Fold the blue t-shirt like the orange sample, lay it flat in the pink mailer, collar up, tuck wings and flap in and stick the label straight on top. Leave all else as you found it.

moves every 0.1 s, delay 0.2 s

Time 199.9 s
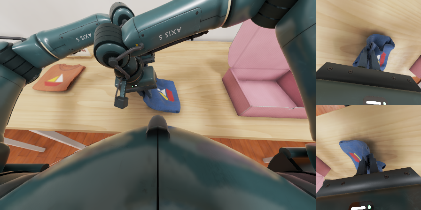C555 R491579316523595523403523502009e551507310 L490578343524597506597476498008e410540309 E500555

R506479500502499501500 L506479501502500501500
R506479500502500501500 L507479500502500501500
R507480500501500501500 L508479500502499502500
R507480500501500502500 L509479501
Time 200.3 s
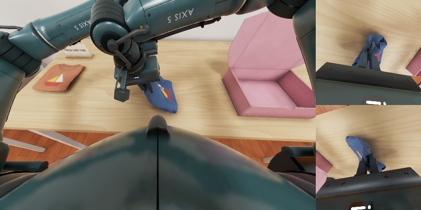C555 R493571316521595525402521501009e555503309 L493570343522597508598479498008e413535310 E500555

R508480500502500502500 L509480501501500502500
R509480501503499502500e514488492 L509480501502500502500
R510481501502499502500e515488492 L510480501503499502500
R510481501502500502500 L511481501503499502500
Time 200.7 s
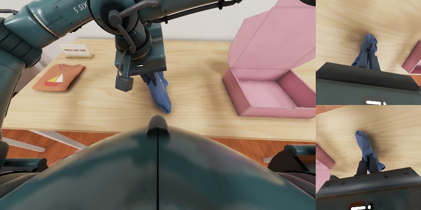C555 R496562316519594527402519502009e561499307 L496561343519598510598481498008e418529312 E500555

R511481501503500502500 L512481501503500502500
R513482501503500502500 L512481501503500502500
R514482501502500502500 L513481501503499502500
R514483501502500502500 L514482502503499502500
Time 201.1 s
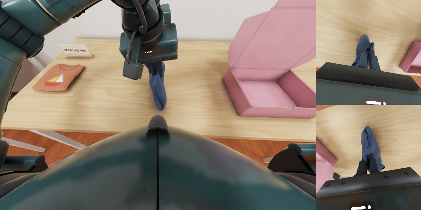C555 R501554317515594531401516502009e568494303 L501552344516598514599484498008e425523313 E500555

R514483501503499502500 L514483502503500502500
R514483501503499502500 L514483501503500502500
R514484501503500502500 L515484501503500502500
R515486501503500502500 L516485502503500502500
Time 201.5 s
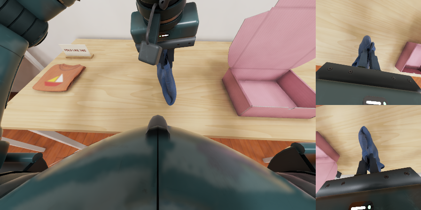C555 R507546317512593535401512501009e576492300 L507544344512597519599488498008e432517313 E500555

R516486502503500502500 L516485502503499502500
R517486502502500502500 L516486502503499502500
R517487501502500502500 L517486502503500502500
R516488501503500501500 L516488501503500502500
